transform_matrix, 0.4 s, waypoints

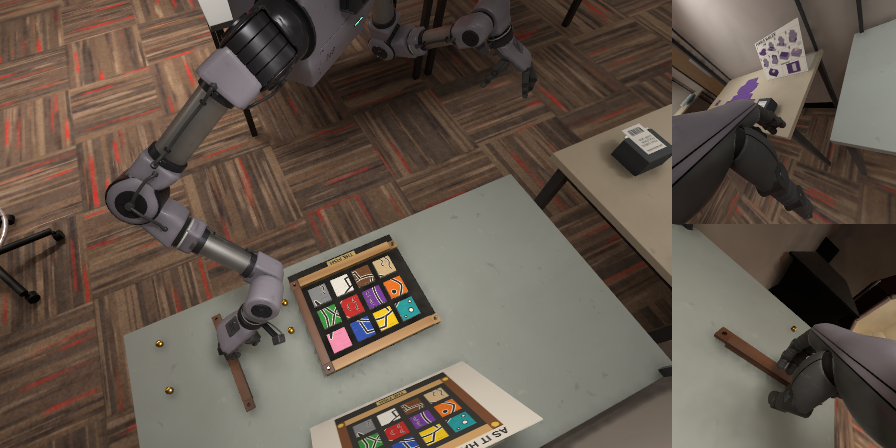R 119 -604 83, 0 0 -100, -54 -84 0, 33, tips 15 23 124, 23 71 125, 5 71 125, -11 40 65, -27 38 59. L 410 340 276, 0 -1 -100, -98 -18 0, 96, tips 15 12 123, 26 -105 124, 5 -106 125, -16 -106 122, -40 -102 103. Base. Camera 447 -632 1031, -28 41 -87, 87 50 -5
right matrix: 0.842 -0.539 -0.001 0.119 -0.539 -0.842 0.004 -0.604 -0.003 -0.003 -1.000 0.083; gripper: 0.033; thumb: 0.015 0.023 0.124; index: 0.023 0.071 0.125; middle: 0.005 0.071 0.125; ring: -0.011 0.040 0.065; little: -0.027 0.038 0.059
left matrix: 0.176 -0.984 -0.002 0.410 -0.984 -0.176 -0.005 0.340 0.005 0.003 -1.000 0.276; gripper: 0.096; thumb: 0.015 0.012 0.123; index: 0.026 -0.105 0.124; middle: 0.005 -0.106 0.125; ring: -0.016 -0.106 0.122; little: -0.040 -0.102 0.103
base: 0.000 0.000 0.000

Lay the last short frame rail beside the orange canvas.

right matrix: 0.847 -0.532 -0.001 0.086 -0.532 -0.847 0.004 -0.647 -0.003 -0.003 -1.000 0.053; thumb: 0.015 0.024 0.124; index: 0.023 0.070 0.125; ring: -0.012 0.041 0.065
left matrix: 0.177 -0.984 -0.001 0.410 -0.984 -0.177 -0.003 0.340 0.003 0.002 -1.000 0.276
